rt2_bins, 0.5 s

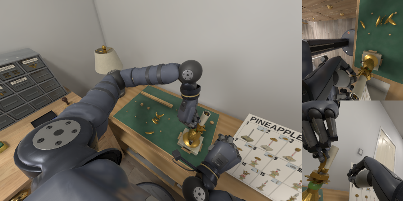R 440 -46 203, 89 -2 -45, 43 -25 87, 0, tips 15 43 124, 24 50 125, 6 51 125, -10 42 61, -22 40 55. L 429 62 232, 37 -63 -69, 73 -26 63, 0, tips 14 -39 125, 16 -55 126, 7 -43 71, -10 -40 64, -21 -40 58. Base. Camera 113 51 612, 55 44 -71, 63 -78 0

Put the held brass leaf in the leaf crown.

0 128 128 128 128 128 128 254 128 128 128 128 128 128 128 128 128 128 128 128 128 128 128 128 127 123 128 128 128 255 128 128 128 128 128 128 128 128 128 128 128 128 128 128 128 128 128 128
